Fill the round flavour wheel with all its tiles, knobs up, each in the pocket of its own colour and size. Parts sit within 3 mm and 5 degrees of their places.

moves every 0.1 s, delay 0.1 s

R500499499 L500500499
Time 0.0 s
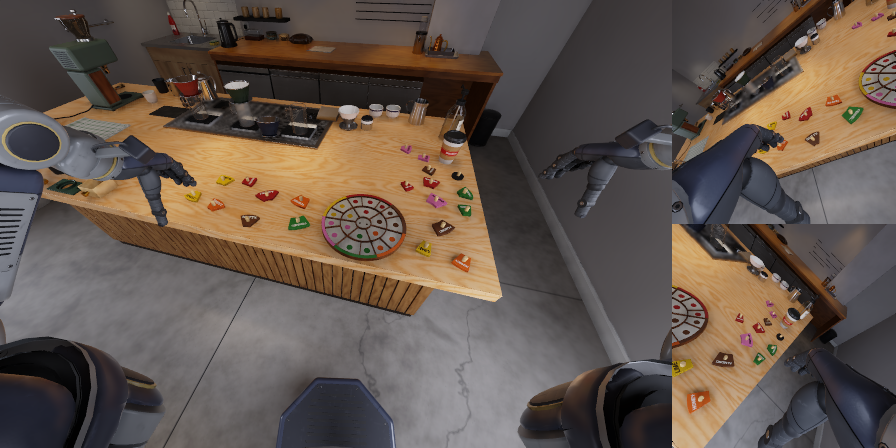C549 R616574339500600500504500600096t515488623i521606624m504606625r487607622l472604602e618578259 L413577337500600500496500400096t515512623i521394624m504394625r487393622l472396602e374574262

hold
Li501500500r500511501l500502501
Li502500500m501500500r500542494l502524507
Lm502500500r502564467l506554496
Li502500500r503552448l507562468
Lr502524453l504539454
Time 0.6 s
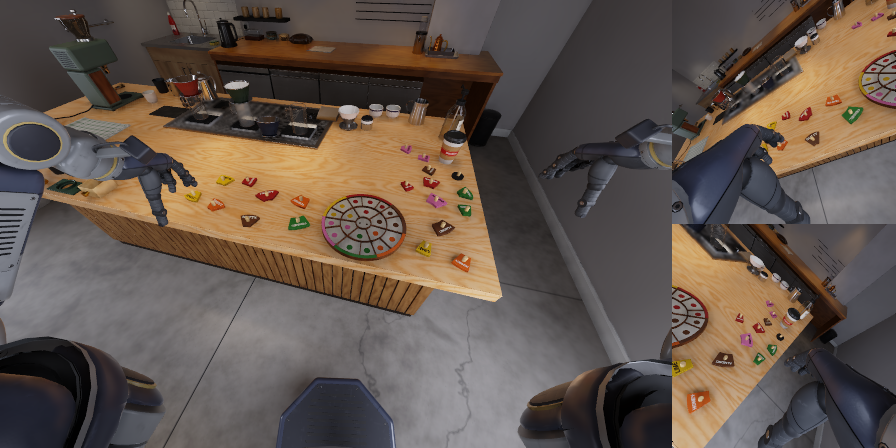C549 R616574339500600500504500600096t515488623i521606624m504606625r487607622l472604602e618578259 L413577337500600500496500400096t515512623i523395624m505394625r488436614l474422609e374574263

Ll502512462
Lr500500493
Lr500500498
Lr500500498l500500498
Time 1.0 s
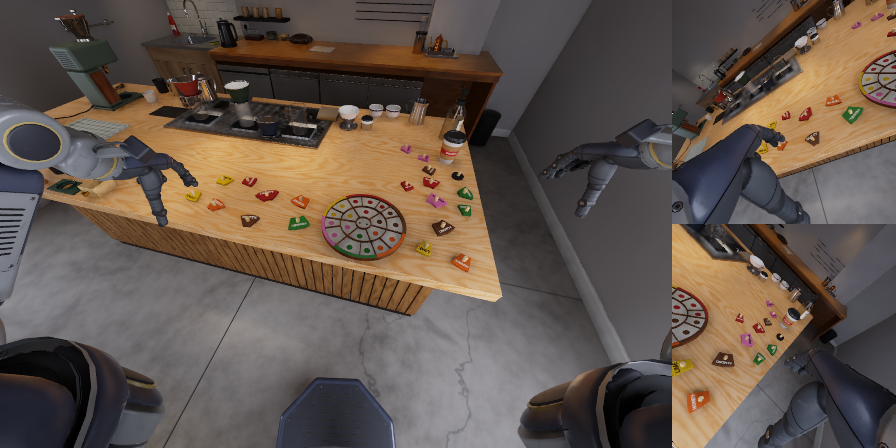C549 R616574339500600500504500600096t515488623i521606624m504606625r487607622l472604602e618578259 L413577337500600500496500400096t515512623i524395624m506394625r490460568l479461562e374574263

Ri501500500r500489501l500498501
Ri502500500m501500500r500458494l502476507
Rm502500500r502436467l506446496
Rm502500500r503448447l507438468
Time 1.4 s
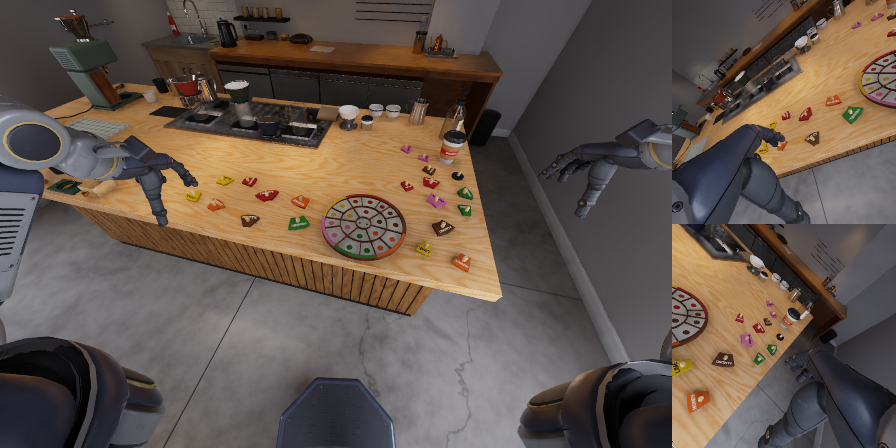C549 R616574339500600500504500600096t515488623i522605624m504606625r487579620l473590608e618578259 L413577337500600500496500400096t515512623i524395624m506394625r490460566l478461560e374574263

Ri501500500r502475456l504461454
Rl502488462
Rl500500484
Rt500501500i500499500m500499500r500501495l501501494 Lt500499500i500501500m500501500
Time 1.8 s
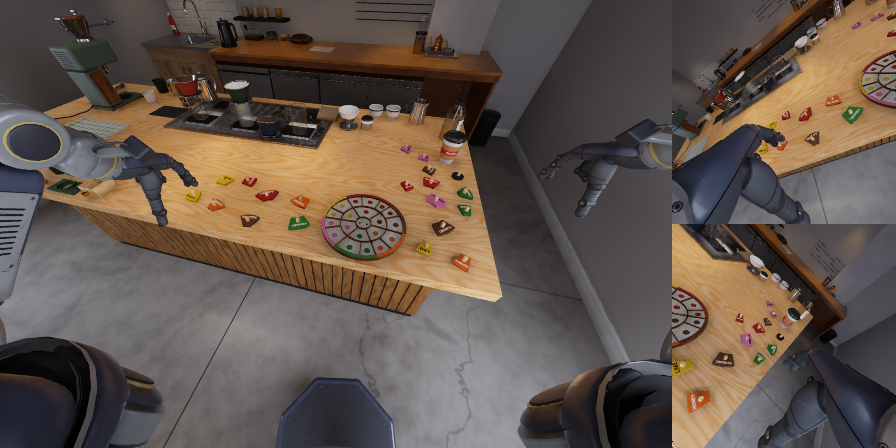C549 R616574339500600500504500600096t515488623i524605624m506606625r490539571l478539563e618578259 L413577337500600500496500400096t515512623i524395624m506394625r490460566l478461560e374574263

Rt500509501i500488501m500491500 L499498498t500491501i500512501m500509500
R499497498t500511501i500485501m500488500 L499497498t500489501i500515501m500512500
Rt500515501i500487500m500488500 L500497499t500485501i500513500m500512500
R500498499t500512500i500489500m500488500 Lt500488500i500512500m500512500
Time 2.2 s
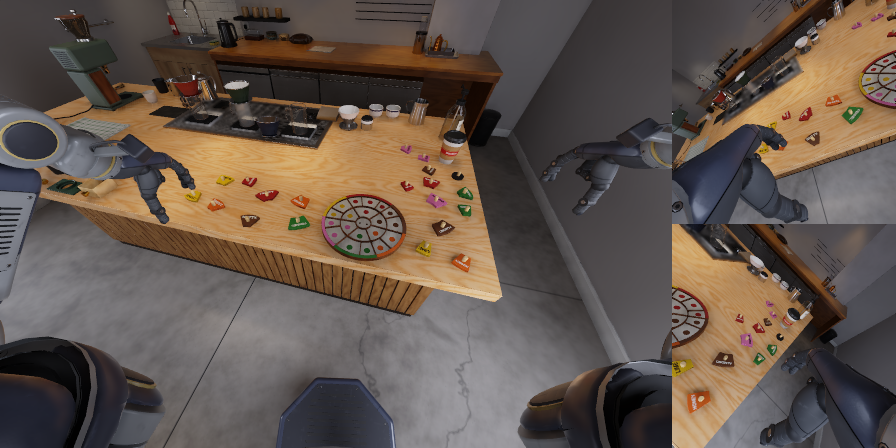C549 R616573339500600500504500600083t515497624i524592625m506597625r490540567l479539559e618577259 L413576337500600500496500400082t515503624i524408625m506403625r490460566l478461560e373574262

Rt500513500i500488500m500488500 Lt500488500i500512500m500512500
Rt500513500i500487500m500488500 Lt500487500i500513500m500512500
Rt500513500i500488500m500488500 Lt500487500i500512500m500512500
Rt500511500i500488500m500488500 Lt500489500i500512500m500512500
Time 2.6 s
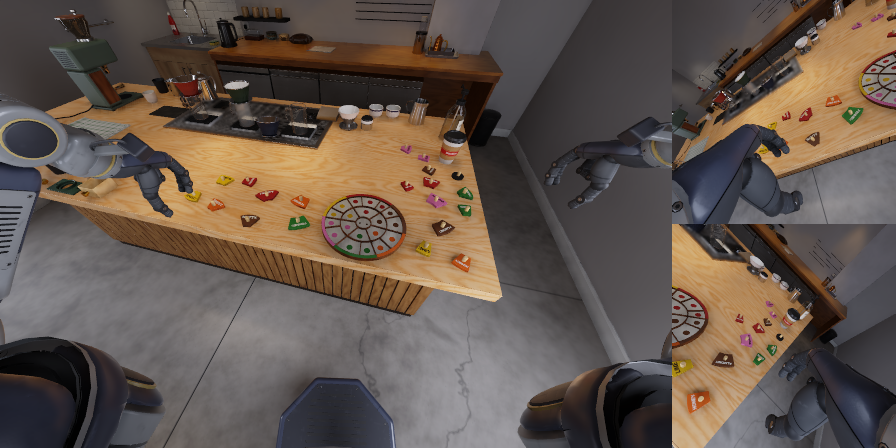C549 R616573339500600500504500600053t515513624i524578625m506582625r490540567l479539559e618577259 L413576337500600500496500400052t515487624i524422625m506418625r490460566l478461560e373573263

Rt500509500i500488500m500488500 Lt500491500i500511500m500512500
R499499497t500509500i500495500m500488500 L499499497t500491500i500505500m500512500
Rt500508500i500496500m500495500 Lt500492500i500504500m500505500
Rt500503500m500496500 Lt500496500m500504500
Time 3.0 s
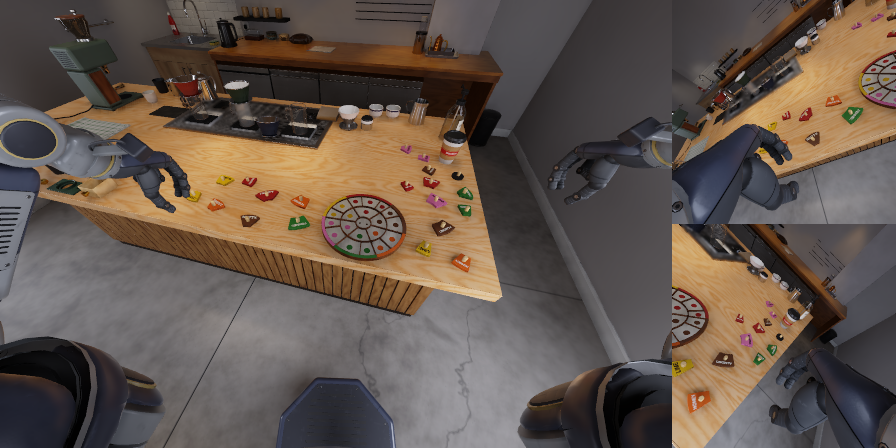C549 R616573338500600500504500600028t515525624i524567625m506567626r490540567l479539559e618577259 L413576336500600500496500400027t515476625i524433625m506433625r490460566l478461560e373573263

R500499499t500499500i500499500 Lt500501500i500501500
Rt500505499i500496499m500495499r500500499l500500499 Lt500494499i499504499m500505499r500500499l501500499
Rt500501500i500499500m500499500l500499500 Lt500499500i500501500m500501500r500499500l501500500 B501501499
Rt500507499i500497500m500497499r500500498l500500499 Lt500493498i500503499m500503499r500500499l501500499 B508504493
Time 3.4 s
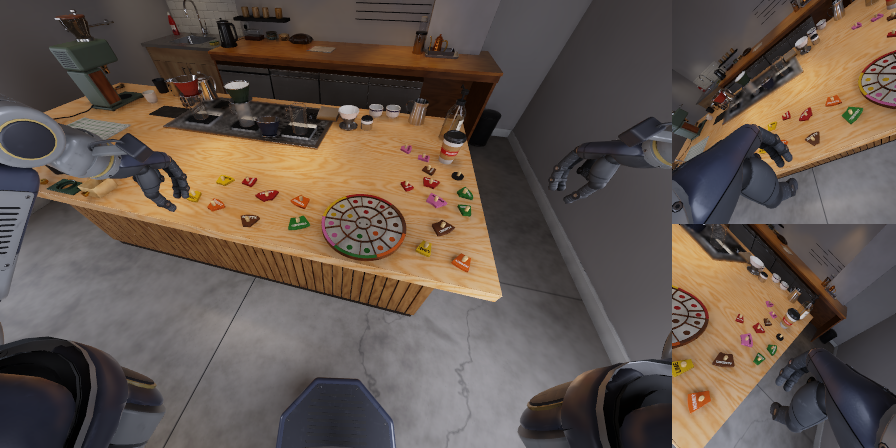C549 R616573338500600500504500600021t515528624i524564625m506564625r490540566l479539559e618577259 L413576336500600500496500400020t515471624i523436625m506436625r490460565l479461559e373573263

Rt500500501i500501500m500501500r500501500l500500501 Lt500501500i500498500m501499500r500500501l500500501 B520511483
Ri500501500 B532518473
Rt500498500r500500501 B541523466
B547525461
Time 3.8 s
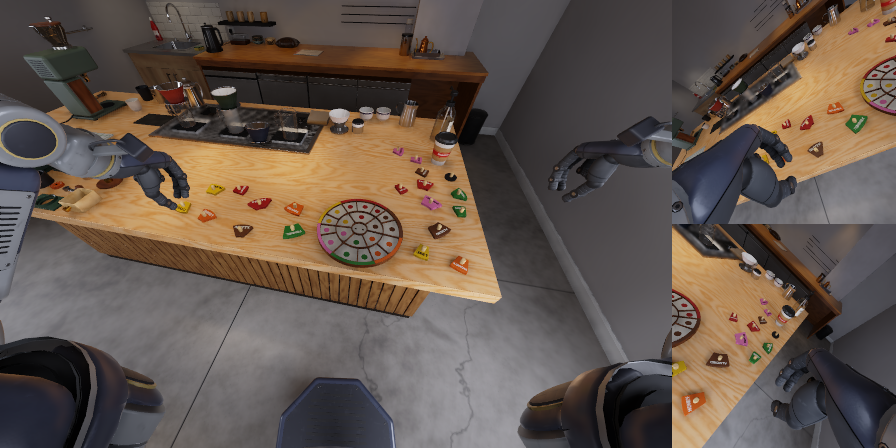C549 R616573339500600500504500600020t515529625i524564625m506564625r490541566l479539560e618577261 L412575337500600500496500400020t515471624i523435625m507436625r490460566l479461560e373574261

Ll500500499 B549526460
B545524462
B538521467
B529515475
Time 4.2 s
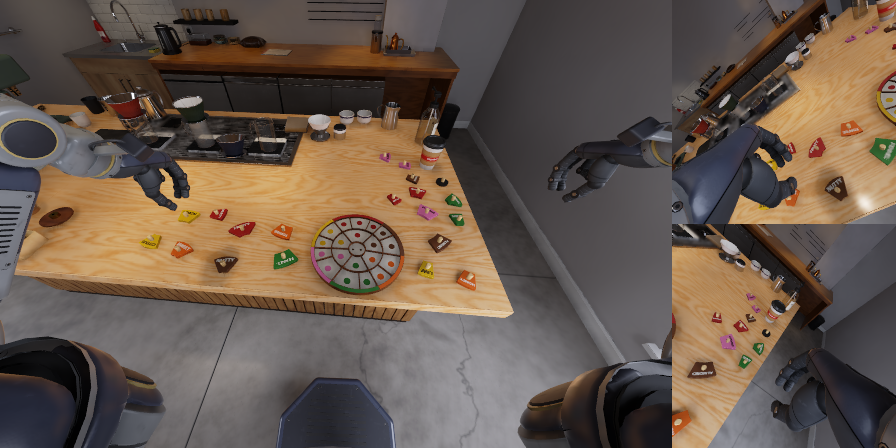C550 R616573338500600499504501600020t515529624i524564625m506564625r490540566l479539560e620577257 L413577336500600499496499400021t515471624i523435625m507436625r490460566l478461559e375573257

B517509485
hold
hold
hold
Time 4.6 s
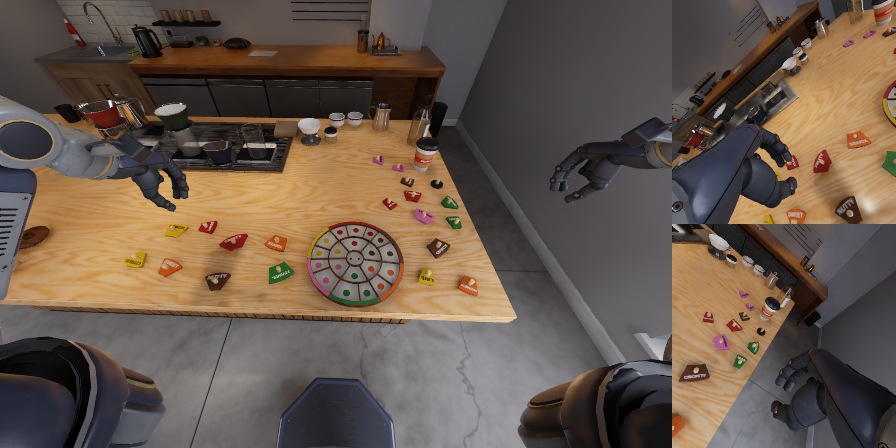C550 R616573337500600500504500600020t515529624i524564625m506564625r490540566l479539560e619577257 L413576335500600500496500400021t515471624i523435625m507436625r490460566l478461559e374573261

hold
hold
hold
hold
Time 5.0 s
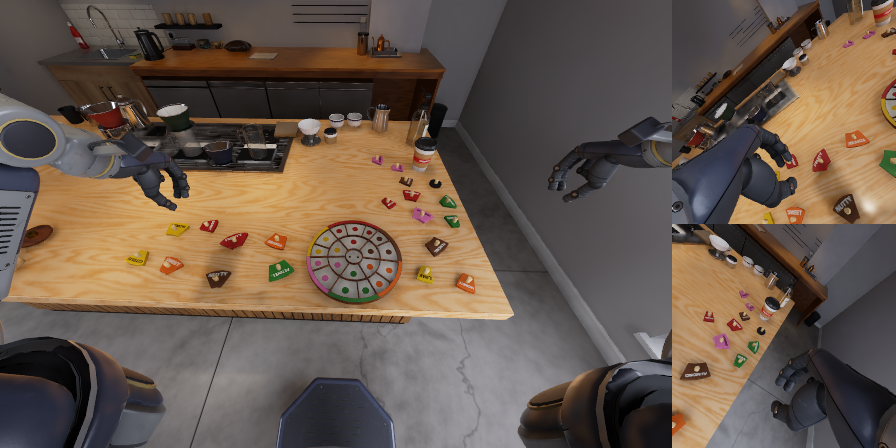C549 R616573339500600500504500600020t515529624i524564625m506564625r490540566l479539560e618577259 L413576337500600500496500400021t515471624i523435625m507436625r490460566l478461559e373573263

hold
hold
hold
hold
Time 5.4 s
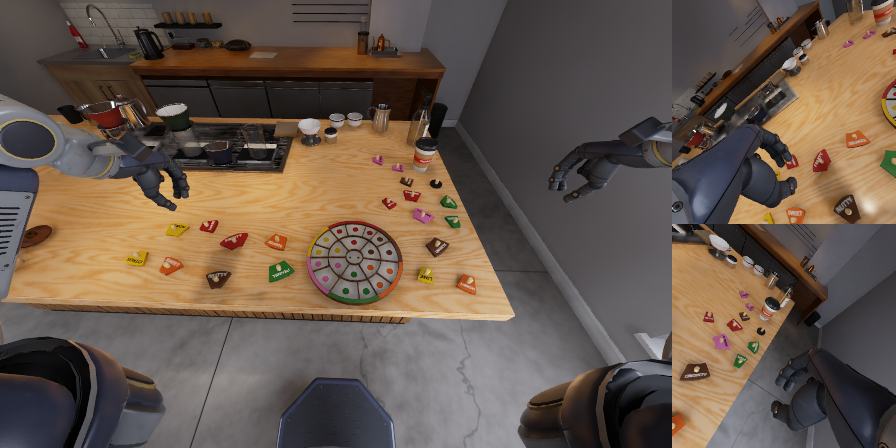C549 R616573338500600500504500600020t515529624i524564625m506564625r490540566l479539560e618577259 L413576336500600500496500400021t515471624i523435625m507436625r490460566l478461559e373573263

hold
hold
hold
hold
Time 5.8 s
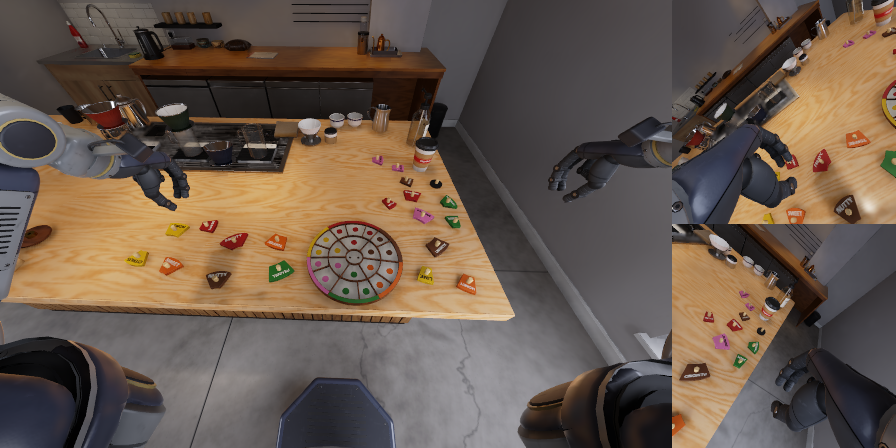C549 R616573338500600500504500600020t515529624i524564625m506564625r490540566l479539560e618577259 L413576336500600500496500400021t515471624i523435625m507436625r490460566l478461559e373573262

L508500498
L518502498
L533504497
L547507496
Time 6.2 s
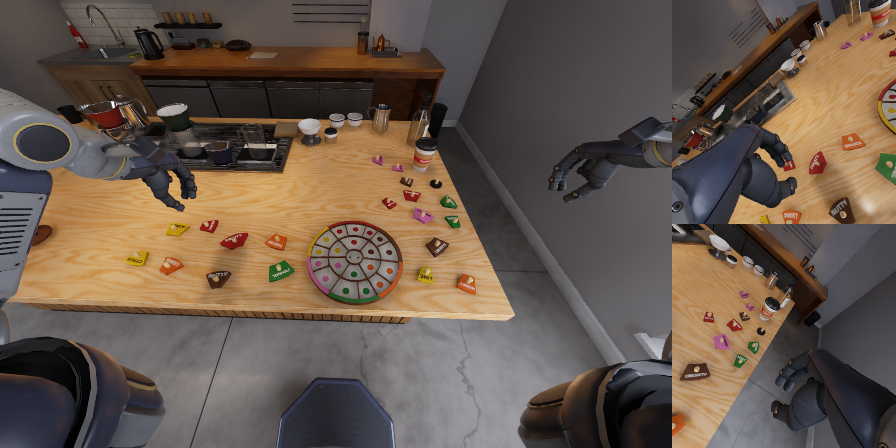C549 R616573338500600500504500600020t515529624i524564625m506564625r490540566l479539560e618577259 L419577336500600500496500400021t515471624i523435625m507436625r490460566l478461559e374573265

L555510496e510492532
L558513495e514490536
L558516495e518493539
L558519495500501500500e520486539
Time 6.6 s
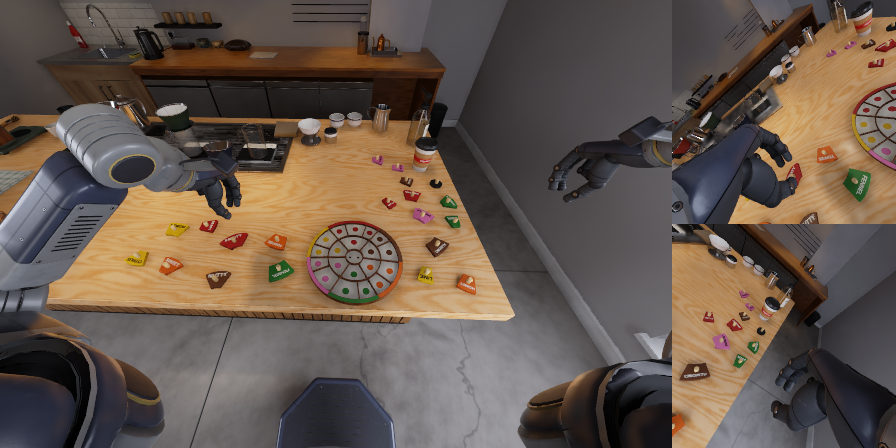C549 R616573338500600500504500600020t515529624i524564625m506564625r490540566l479539560e618577259 L443582334500600500496500400021t515471624i523435625m507436625r490460566l478461559e378570278

L558522495e525482540
L557525495e534491542
L557527495e542501542
L557528495e547505539
